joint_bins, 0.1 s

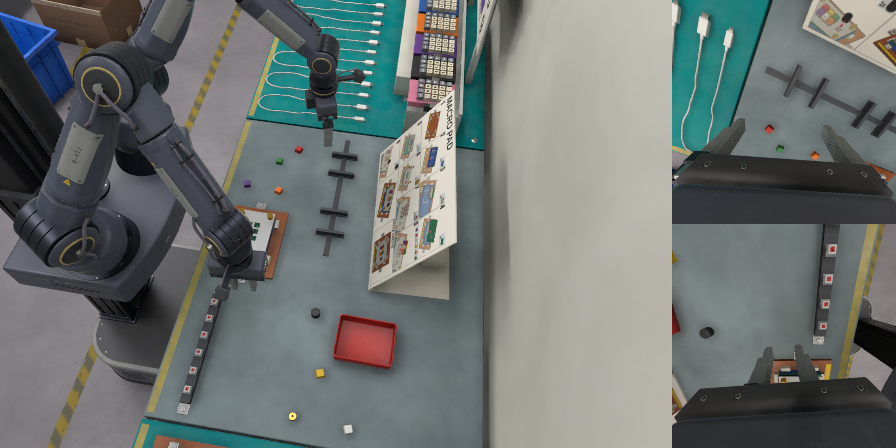R joints -56 53 -64 120 43 40 54, 383 -164 895, 0 1 -100, -100 -8 0, 30. L joints -4 33 -19 97 -13 47 16, 478 298 927, 1 0 -100, 34 -94 1, 110. Torso joints 539. Base. Camera 636 -608 1912, -7 53 -85, 99 16 2

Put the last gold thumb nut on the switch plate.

145 124 133 118 117 129 103 70 128 128 128 128 128 128 128 254 128 128 128 128
